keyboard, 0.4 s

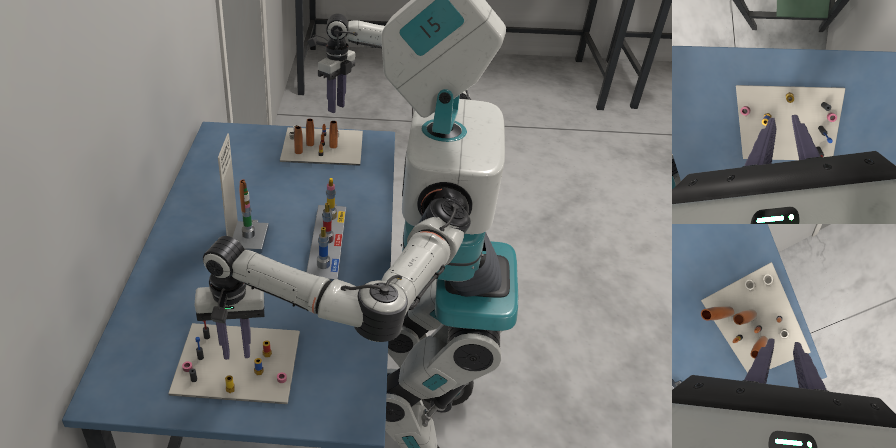R 12 1048 1923, 0 100 0, 60 0 80, 36. L -193 1082 942, 1 100 1, -100 1 -9, 30. Base. Camera 2008, 1 62 78, 100 -1 0

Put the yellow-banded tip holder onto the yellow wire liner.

L> a11 f12 s33 q9
